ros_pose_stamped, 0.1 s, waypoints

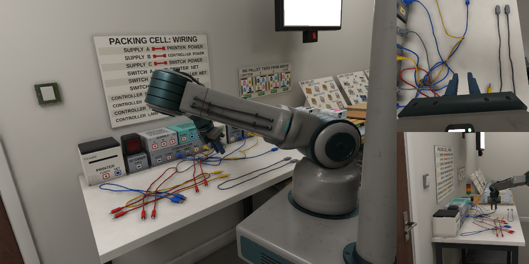R 517 -118 83, -5 -46 -88, -99 13 -1, 22. Base. Camera -139 569 415, 73 -64 -25, -68 -73 -10
pose: {position: {x: 0.5171, y: -0.1182, z: 0.0828}, orientation: {x: 0.640, y: -0.730, z: 0.161, w: 0.178}}
gripper: {position: 0.0218}
base: {forward: 0.0000, left: 0.0000, turn_left: 0.000}

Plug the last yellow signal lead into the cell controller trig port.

pose: {position: {x: 0.4923, y: -0.0759, z: 0.0617}, orientation: {x: 0.504, y: -0.829, z: 0.129, w: 0.205}}
